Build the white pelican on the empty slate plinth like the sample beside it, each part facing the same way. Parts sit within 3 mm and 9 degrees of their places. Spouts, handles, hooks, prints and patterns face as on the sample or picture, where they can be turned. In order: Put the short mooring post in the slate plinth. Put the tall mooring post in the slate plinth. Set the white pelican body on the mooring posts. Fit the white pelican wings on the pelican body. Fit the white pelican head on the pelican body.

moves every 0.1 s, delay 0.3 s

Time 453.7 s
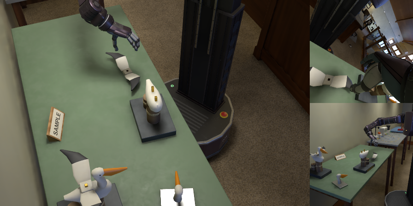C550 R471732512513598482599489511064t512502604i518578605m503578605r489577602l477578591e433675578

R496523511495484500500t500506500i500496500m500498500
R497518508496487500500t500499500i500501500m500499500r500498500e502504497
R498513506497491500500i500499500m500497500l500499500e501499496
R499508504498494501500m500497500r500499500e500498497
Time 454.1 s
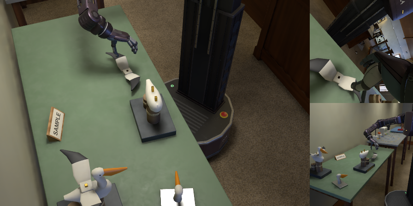C550 R469743518518596478593491537056t512507604i518573605m504576605r489575602l477576591e434681577

R500505502499496501500i500499500e500499499
hold
R501499500500500500500
hold
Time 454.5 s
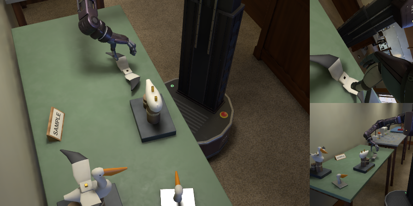C550 R468749520521595476587493548054t512507604i517572605m503573605r489573602l477574592e435682576

hold
Rt500498500i500503500m500501500r500499500
Rt500493501i501507501m500505501r500487496l501494501
Rt500487500i502513500m501511501r501467482l503477498
Rt500486499i502512499m502514500r502465466l506459480
Rm502512499r502476462l504467464
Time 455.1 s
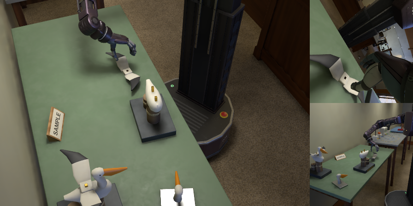C550 R468749520521595477587493549056t512505605i518574605m503573605r489572602l477574592e435682576

Ri501504499r501492475l502484463
hold
Rr500500497
R501501500t500508501i500493501m500494500r500501496l500501497
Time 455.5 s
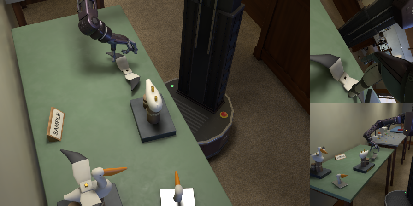C550 R468749520521595477587493549081t512491604i520587605m505588605r491533564l482532564e435682576

R502508498t500516501i500488501m500488500
R504516497i500487500m500488500
R505523496t500510500i500489500m500488500
R505527496499501501500t500506500i500495500m500493500
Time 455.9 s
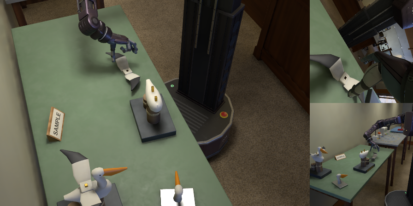C550 R468749520521595476587493549078t512495604i520584605m505586605r491534557l482533550e435682576

R505527496i500495500m500495500
R504525497t500501500i500501500e508512491
R504521496500500500500t501508500i500497500m500497500r500500499
R504517497t500501500m500497500r500499500
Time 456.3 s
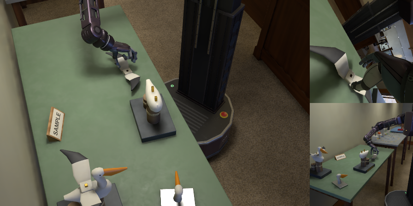C550 R469759518521595476587493548052t512508605i520572605m505573605r491534556l482533550e438687573

R503509499t501510499i499493500m500495499r500500499l501500499
Rt500497500i500499500m500499500r500500501l501500500
hold
Rt500503500i500494500m500495501
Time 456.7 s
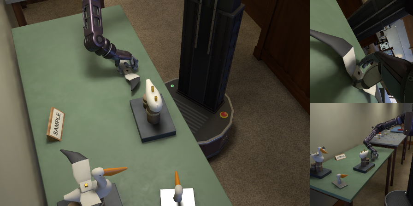C550 R470768517521595476587493548044t513512605i520569605m505569605r491534555l482533550e441692569

Rt500511500i500488500m500488500
Rm500488500
R501500500t500507499i500497499m500497499r500500499
Rt501518495i499493498m500495497r500500497l500500498
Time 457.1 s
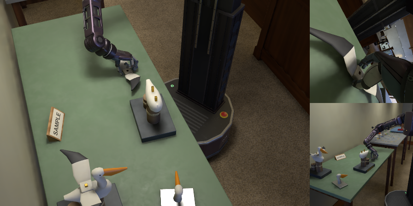C550 R470768517521595476587493548038t513514605i520564606m505565606r491534556l482533550e441693569

Rt503529490i498488496m499489495
Rt503528490i498486496m499487495
Rt503529490i498483496m499485495r500500498l501500498
Rr500500498
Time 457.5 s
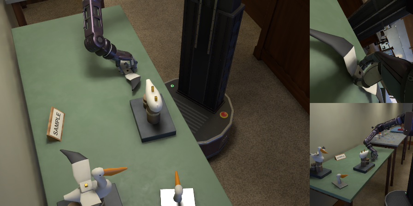C550 R470768517521595476587493548030t513519604i520560605m506561605r492534554l482533549e441693569

Rt503528489i499483495r500500498l501500498
Rt503529489r500500498l500500498
hold
Rr500500498l500500498
R501495500
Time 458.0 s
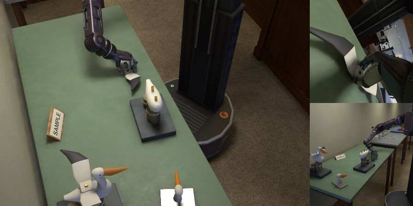C550 R470768517521595476587493548029t513519605i519560606m505560605r492534552l483533546e441693569

R501486500
R501477498500503500500r500501498l500501499
R503471496500506500500
R505468493500511500500e490482510
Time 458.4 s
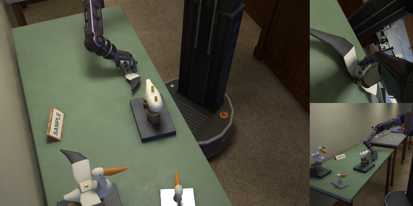C550 R470767517521595476587493548029t513519605i520560605m505560605r492533549l482533544e441692569

R507466490500515500500e490480510
R507465488500518500500
R507464487500519500500
R508464487500520500500
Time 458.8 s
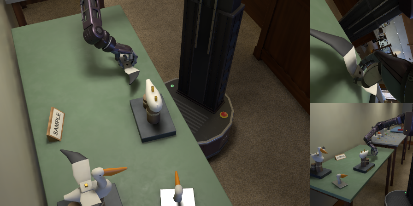C550 R471757515518595474591493540029t513519605i520560605m505560605r492534548l482534543e438686573

R508465486500520500500
R508465487500519500500e495479505
R508465487500519500500e495476505
R508465487500519500500e496475503
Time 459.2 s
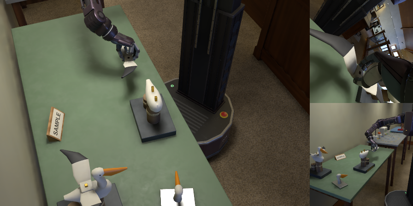C550 R473742510510595470599494514029t513519605i520560605m505560605r492534548l482534543e434679577

R508466486500520500500e497474502
R509467485500520499500e499473497
R510471483500519499500
R511476479500519500500
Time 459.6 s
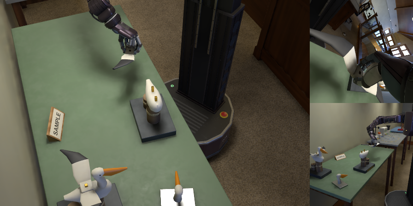C550 R476728504501595469599494487029t513519605i520560605m505560605r492534548l482534543e432669579

R512481476500520500500
R513485473500520500500
R514490471500519500500
R515494468500520500500
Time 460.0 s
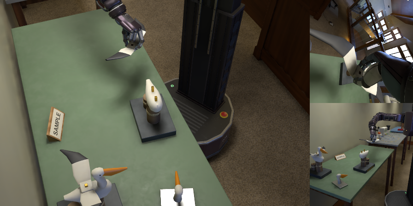C550 R479717498494595469593494463029t513519605i520560605m505560605r492534548l482534543e433658575

R516498466500520500500
R517499465500520500500
R517499464500520500500
R516500465500520500500
